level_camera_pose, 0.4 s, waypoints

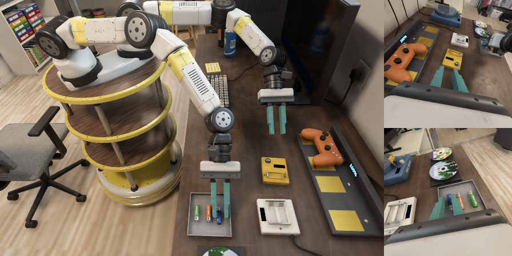R 35 622 305, -5 65 -76, -100 0 6, 21. L 252 565 563, -3 64 -77, -100 0 4, 26. Camera 648, -5 68 73, 100 7 0
R509655326495565424400500506021 L563641391497564423400500504026

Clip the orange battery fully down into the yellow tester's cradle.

R507647328502565424400499496040 L560642388497564423400500504030
